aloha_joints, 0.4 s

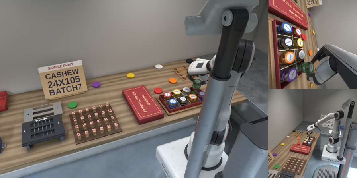R joints 41 -9 137 56 38 -148, 484 -230 112, 29 -41 -86, 81 58 0, 27, tips 21 33 176, 21 99 178, 9 64 89, -14 61 80, -31 60 72. Torso joints 443. Camera -435 537 914, 74 -29 -61, -35 -93 1
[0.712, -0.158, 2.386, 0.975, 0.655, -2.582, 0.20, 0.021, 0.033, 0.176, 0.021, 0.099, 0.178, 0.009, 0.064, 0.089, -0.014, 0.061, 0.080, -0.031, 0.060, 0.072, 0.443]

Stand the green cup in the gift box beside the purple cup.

[0.707, -0.089, 2.411, 1.131, 0.612, -2.735, 0.09, 0.022, 0.043, 0.175, 0.022, 0.090, 0.177, 0.009, 0.064, 0.089, -0.014, 0.061, 0.079, -0.031, 0.060, 0.073, 0.443]
